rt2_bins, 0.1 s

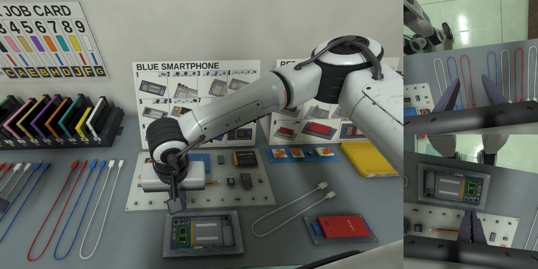R 357 -15 41, 1 1 -100, 21 98 1, 3. L 397 365 166, 0 0 -100, 20 98 0, 60. Base. Camera 147 -21 524, 66 -18 -73, -26 -97 0

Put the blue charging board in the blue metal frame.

0 115 117 128 128 128 128 245 128 128 128 128 128 128 136 128 128 128
